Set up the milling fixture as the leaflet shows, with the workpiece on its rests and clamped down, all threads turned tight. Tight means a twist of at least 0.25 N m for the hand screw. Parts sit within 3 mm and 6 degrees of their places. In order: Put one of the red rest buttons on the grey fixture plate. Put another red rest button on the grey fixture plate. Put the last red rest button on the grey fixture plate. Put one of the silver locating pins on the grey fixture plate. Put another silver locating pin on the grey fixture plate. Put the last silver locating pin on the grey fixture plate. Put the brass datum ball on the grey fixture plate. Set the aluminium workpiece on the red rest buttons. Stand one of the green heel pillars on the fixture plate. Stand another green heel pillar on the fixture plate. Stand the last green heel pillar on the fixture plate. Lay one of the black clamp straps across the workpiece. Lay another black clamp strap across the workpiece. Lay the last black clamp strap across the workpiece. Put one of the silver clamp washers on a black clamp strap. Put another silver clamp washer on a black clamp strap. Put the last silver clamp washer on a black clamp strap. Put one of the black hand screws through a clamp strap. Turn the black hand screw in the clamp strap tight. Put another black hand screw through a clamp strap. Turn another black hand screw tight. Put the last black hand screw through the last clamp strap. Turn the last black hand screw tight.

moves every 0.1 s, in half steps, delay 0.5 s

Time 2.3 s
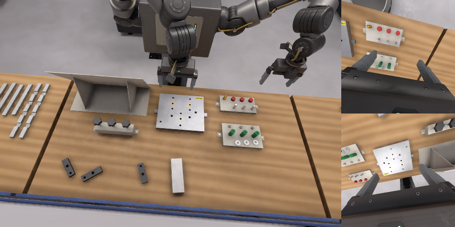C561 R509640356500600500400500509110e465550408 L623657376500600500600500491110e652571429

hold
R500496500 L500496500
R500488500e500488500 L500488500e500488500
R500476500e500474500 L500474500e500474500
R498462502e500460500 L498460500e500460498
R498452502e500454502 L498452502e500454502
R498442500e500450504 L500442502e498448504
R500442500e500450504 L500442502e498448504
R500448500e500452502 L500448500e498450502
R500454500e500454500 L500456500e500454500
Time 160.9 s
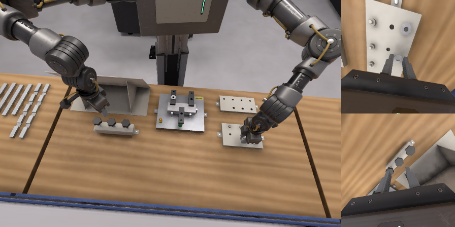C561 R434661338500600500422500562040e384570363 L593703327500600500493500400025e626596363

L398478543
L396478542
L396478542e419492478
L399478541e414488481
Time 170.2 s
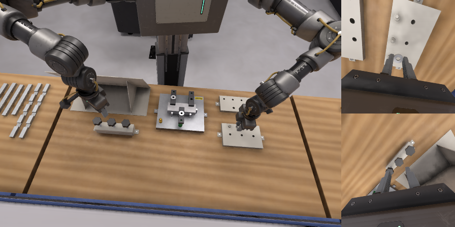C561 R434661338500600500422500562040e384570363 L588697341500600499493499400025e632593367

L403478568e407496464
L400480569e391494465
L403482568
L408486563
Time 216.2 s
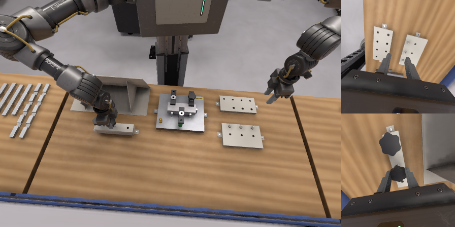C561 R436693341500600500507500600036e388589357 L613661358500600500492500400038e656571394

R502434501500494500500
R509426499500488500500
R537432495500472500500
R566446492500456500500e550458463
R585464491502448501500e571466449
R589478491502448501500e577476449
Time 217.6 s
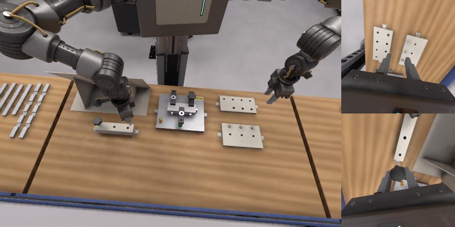C561 R460673338500600499454500589036e407575346 L613661358500600500492500400038e656571394

R597488533500442500500
R585488536500448500500
R575490535501454498500
R571492533501458498500
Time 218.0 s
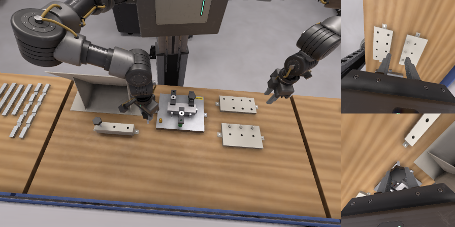C561 R482671340500600500421500562036e428573339 L613661358500600500492500400038e656571394

R571496533500470500500
R569502535500482500500
R552508527
R531510516
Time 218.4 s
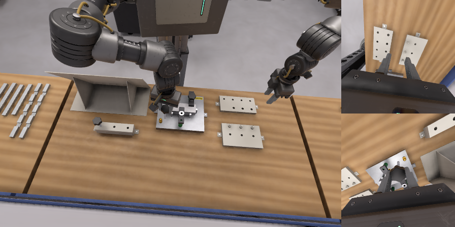C561 R501669347499600500404499526036e449571337 L613661358500600500492500400038e656571394

R513510506
hold
R500502500498498499500
hold
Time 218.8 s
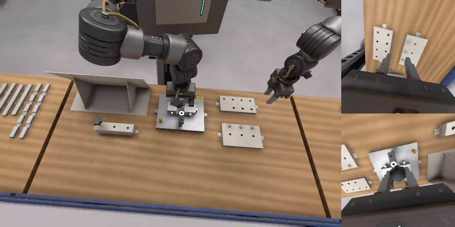C561 R515668354500600500400500504036e464571338 L613661358500600500492500400038e656571394

R501500503500500500500
hold
hold
R498508499
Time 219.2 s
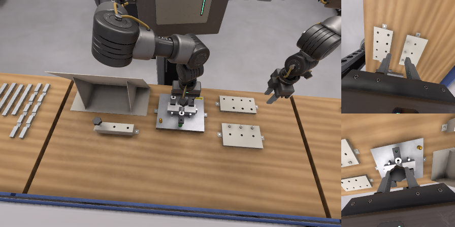C561 R520670356500600500400500504036e468572339 L613661358500600500492500400038e656571394

R498514499
R497516501
R500514500
R500514500
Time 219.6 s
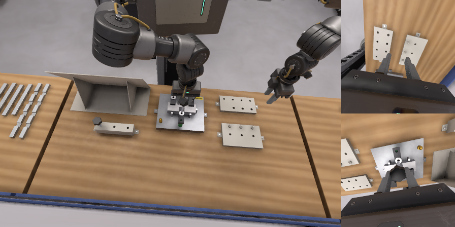C561 R520670356500600500400500503036e469573339 L613661358500600500492500400038e656571394

R500512500
R499514502
R500514500
R500510500
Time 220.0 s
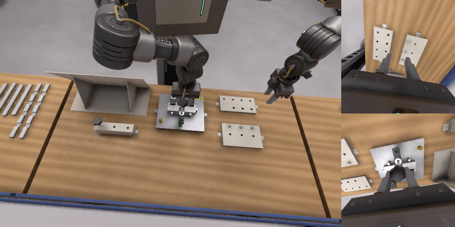C561 R520672356500600500400500503036e469574338 L613661358500600500492500400038e656571394

hold
hold
hold
R498520499
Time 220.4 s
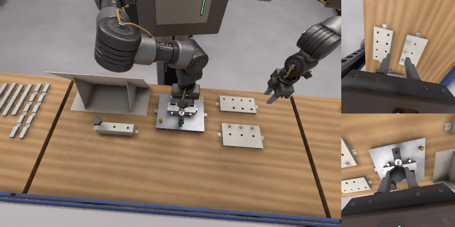C561 R520675356500600500400500503036e469577338 L613661358500600500492500400038e656571394

R498540499
R499554502
R500552500
R500542500
R498528499501508498500
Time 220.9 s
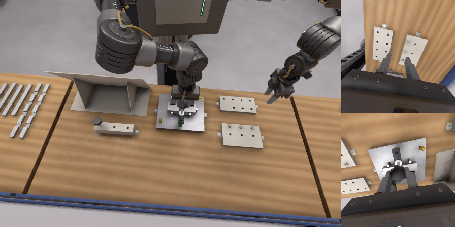C561 R520676356500600500400500503036e469578338 L613661358500600500492500400038e656571394

R500512500499546497500
R499504502500590500500
R501504503500618500500e494524500
R501504503500626500500
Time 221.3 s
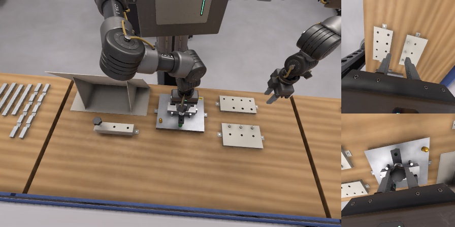C561 R520685356500600500400500503036e471585338 L613661358500600500492500400038e656571394

R501504503500626500500
R501504503500626500500
R501504503500626500500e506500500
R501504503500626500500
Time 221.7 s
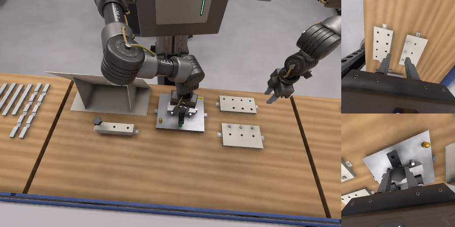C561 R520689356500600500405501531036e470590338 L613661358500600500492500400038e656571394

R501504503500626500500e500506500
R501504503500624500500e504500501
R501504503500626500500
R501504503500626500500e502504501
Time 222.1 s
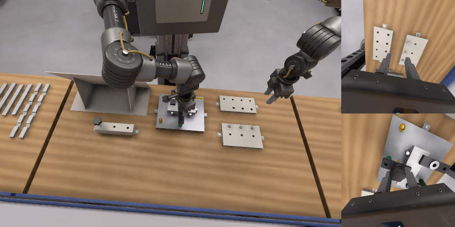C561 R520689356500600499451501587036e468594338 L613661358500600500492500400038e656570394

R501504503500626500500e500502500
R501504503500624500500
R503504503500624500500e502502501
R503504503500624500500e502498501
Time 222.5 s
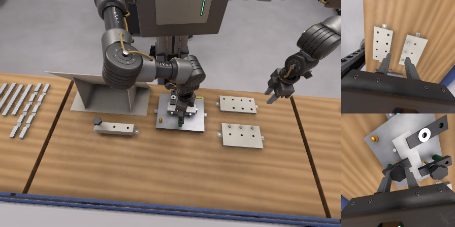C561 R520689356500600499542501591036e469594338 L613661358500600500492500400038e656571394

R503504503500624500500
R503504503500626500500e500502500
R503504503500626500500e500500500
R501504503500626500500
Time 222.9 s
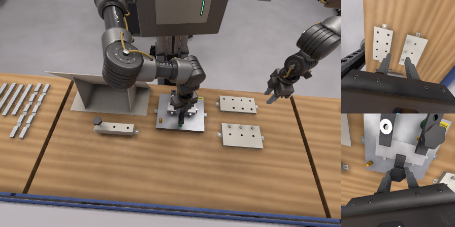C561 R520689356499600500596501527036e468594338 L613661358500600500492500400038e656571394

R502504501500626500500e500502500
R502504501500626500500e500500500
R502504501500624500500
R502504501500624500500e500502500
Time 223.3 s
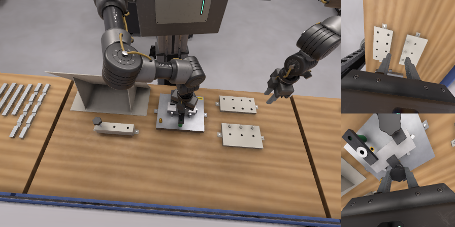C561 R519689356499600500584501446036e468594338 L613661358500600500492500400038e656571394

R502504501500626500500e500500500
R502504501500618500500
R502504501500578500500e500508500
R502502501500536500500
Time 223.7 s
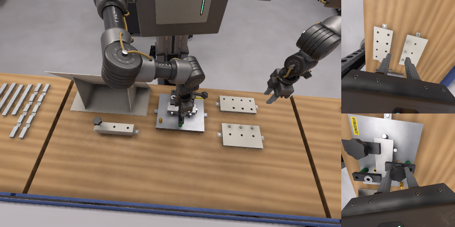C561 R519689356500600501526501403036e468594338 L613661358500600500492500400038e656571394

hold
hold
hold
R502504501500500500511
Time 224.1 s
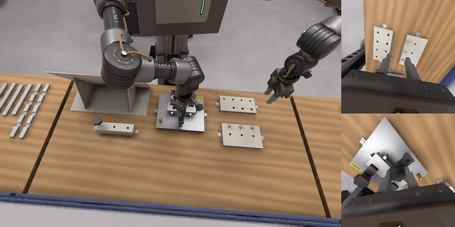C561 R519689356500600500438501422036e467595338 L613661358500600500492500400038e656570394

hold
hold
hold
hold
